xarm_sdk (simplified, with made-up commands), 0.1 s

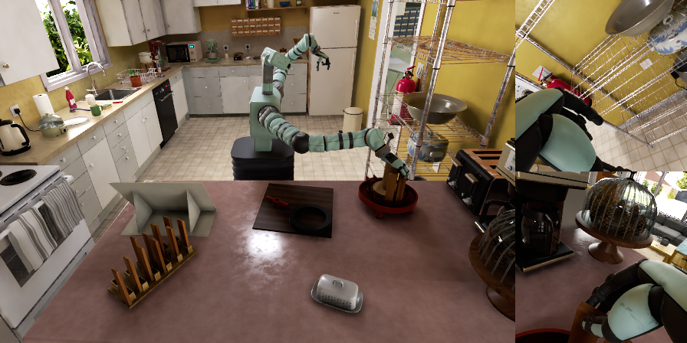R 599 -591 211, 48 12 -87, 34 -94 6, 6, tips 14 30 104, 20 48 105, 6 47 105. L 358 350 458, 0 0 -100, -96 -29 0, 39, tips 13 -4 105, 13 -75 105, 5 -36 62. Base. Camera 123 -1717 879, -10 86 -50, 100 8 -5
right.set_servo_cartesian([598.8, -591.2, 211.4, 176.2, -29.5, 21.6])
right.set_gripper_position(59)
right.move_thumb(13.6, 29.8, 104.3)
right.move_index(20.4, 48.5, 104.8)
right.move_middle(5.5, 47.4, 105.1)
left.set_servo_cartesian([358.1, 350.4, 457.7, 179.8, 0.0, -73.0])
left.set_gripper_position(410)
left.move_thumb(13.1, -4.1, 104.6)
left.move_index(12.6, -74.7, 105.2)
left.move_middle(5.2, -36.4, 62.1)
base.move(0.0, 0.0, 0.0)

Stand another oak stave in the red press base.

right.set_servo_cartesian([599.1, -591.5, 210.7, 176.3, -29.4, 21.6])
right.set_gripper_position(0)
right.move_thumb(13.6, 36.8, 102.3)
right.move_index(19.4, 45.5, 103.8)
right.move_middle(4.5, 44.4, 104.1)
left.set_servo_cartesian([358.7, 350.3, 457.5, 179.7, 0.0, -73.0])
left.move_thumb(13.1, -4.2, 104.6)
left.move_index(12.7, -75.1, 105.2)
left.move_middle(5.2, -36.6, 61.9)
